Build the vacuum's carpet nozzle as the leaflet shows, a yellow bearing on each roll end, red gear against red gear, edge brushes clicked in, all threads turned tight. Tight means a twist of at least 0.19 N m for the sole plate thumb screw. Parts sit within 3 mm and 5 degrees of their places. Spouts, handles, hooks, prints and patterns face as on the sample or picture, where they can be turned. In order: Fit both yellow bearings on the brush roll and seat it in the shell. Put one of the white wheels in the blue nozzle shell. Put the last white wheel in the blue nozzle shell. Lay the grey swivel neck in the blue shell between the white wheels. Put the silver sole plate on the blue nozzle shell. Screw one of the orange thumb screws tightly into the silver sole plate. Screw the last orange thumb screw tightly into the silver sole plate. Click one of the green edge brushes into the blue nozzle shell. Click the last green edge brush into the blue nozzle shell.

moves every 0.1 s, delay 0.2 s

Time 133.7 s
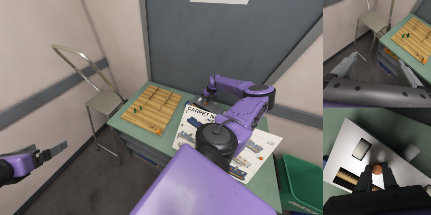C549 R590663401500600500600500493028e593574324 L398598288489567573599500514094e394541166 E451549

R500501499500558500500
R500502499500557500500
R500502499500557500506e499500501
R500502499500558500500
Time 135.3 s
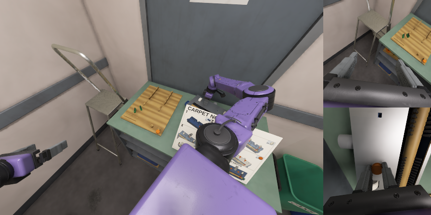C549 R590663401500600500441500419026e593575325 L398598288489567573599500514094e394541167 E451549

R500502499500535500500
R500502499500518500500
hold
hold
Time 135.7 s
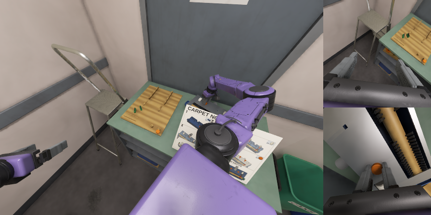C549 R590663401500600501406500467026e594575324 L398598288489567573599500514094e394541167 E451549

hold
R500502499500478500510
R500501499499457500509e498497502 Le500501500
R500499500500442500500
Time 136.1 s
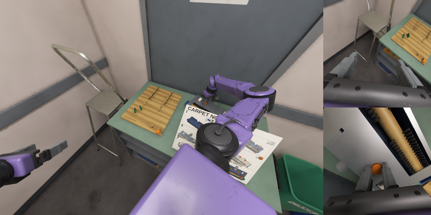C549 R590663401500600501404500471026e594575324 L398598288489567573599500514094e394541167 E451549

R500498501500440500500
R500498500500439500500
R500499500500439499500
R500500500500439500500
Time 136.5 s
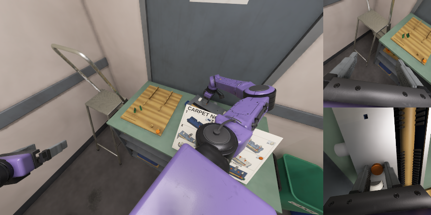C549 R590663401500600500437500422035e594574324 L398598288489567573599500514094e394541166 E451549

R500500500500440500500e498497501
R500500500500440500500
R500500500500439500500
R499500500500439500500
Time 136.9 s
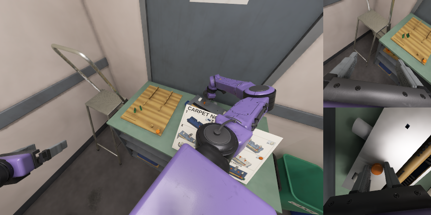C549 R590663401500600500507500400035e593574324 L398598288489567573599500514094e394541166 E451549

R500500500500439500500
R500500500500440500500
R500500500500440500500
R500499499500440500500
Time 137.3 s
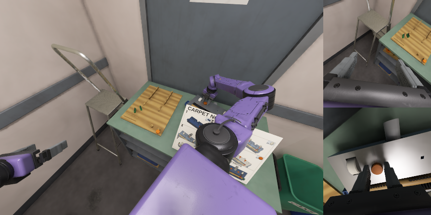C549 R590663401500600500574500432035e593574324 L398598288489567573599500514094e394541167 E451549

R500499499500443500500e499497499
R500500499500460500500
R500500500
hold
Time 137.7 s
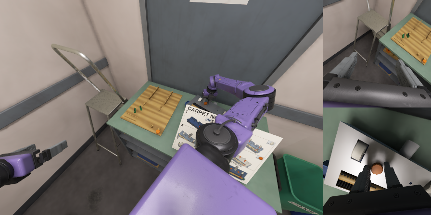C549 R590663401500600500600500500035e593574324 L398598288489567573599500514094e394541166 E451549

hold
hold
R500500500500522500496
R500501500500544500500
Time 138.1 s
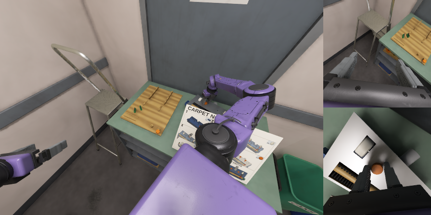C549 R590663401500600500599500517035e593573324 L398598288489567573599500514094e394541166 E451549

R500501500501561500496
R500501500501564500500
R500501500500564500496e499499500
R500501500500564500500
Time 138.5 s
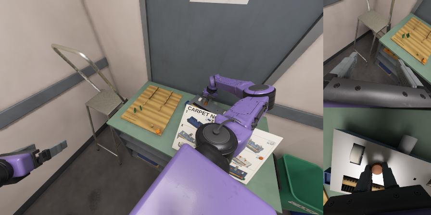C549 R590663401500600500594500465027e593574324 L398598288489567573599500514094e394541166 E451549

R500501500500565500500
R500502499500565500500
R500502499500565501496
R500502499500561501500
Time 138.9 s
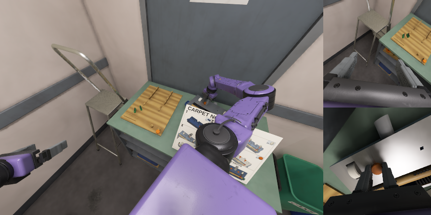C549 R590663401501600501540500409026e593574324 L398598288489567573599500514094e394541167 E451549

R500502499500542501500e498499501
R500502499500521500500
hold
hold
